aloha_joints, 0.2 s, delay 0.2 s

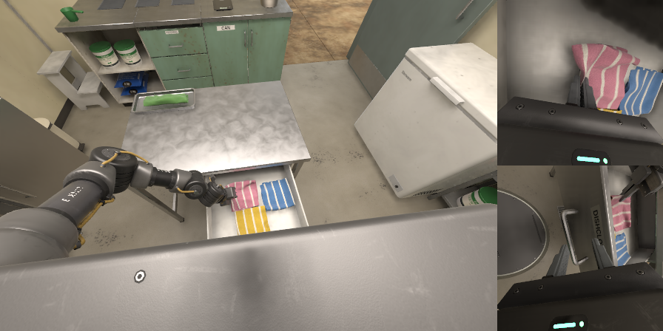R joints -27 25 -82 110 63 -21 -79, 120 -79 781, 65 28 -71, 73 3 68, 44. L joints 58 14 -124 87 -18 -34 -29, 417 39 723, 26 -32 -91, 3 -94 34, 3. Torso joints 856. Base. Head -7 60. Camera 116 -8 1535, 49 -6 -87, -12 -99 0
[1.014, 0.239, -2.170, 1.516, -0.316, -0.595, -0.503, 0.03, -0.463, 0.428, -1.434, 1.912, 1.107, -0.370, -1.386, 0.40, 0.856, 0.000, 0.000, 0.000, -0.122, 1.050]

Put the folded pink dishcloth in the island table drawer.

[1.016, 0.246, -2.172, 1.526, -0.313, -0.598, -0.505, 0.13, -0.463, 0.428, -1.434, 1.912, 1.107, -0.370, -1.387, 0.40, 0.856, 0.000, 0.000, 0.000, -0.121, 1.050]
